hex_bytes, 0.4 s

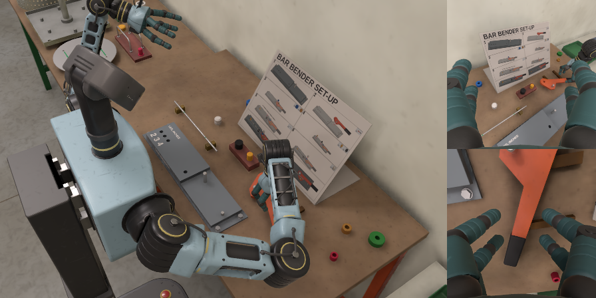R 149 1061 776, 3 100 3, 91 -4 41, 47, tips 19 -31 131, 19 31 131, -19 31 131, -19 -31 131. L -151 708 1137, 93 36 -11, -6 -16 -99, 112, tips 19 66 131, 19 -66 131, -19 -66 131, -19 66 131. Base. Camera 1145, 0 73 68, 100 0 0

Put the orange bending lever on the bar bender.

77A81D9017807FB9F9939800800800800800800800800800800800800800800800800800800000800800800800800800800800800800800800800800800
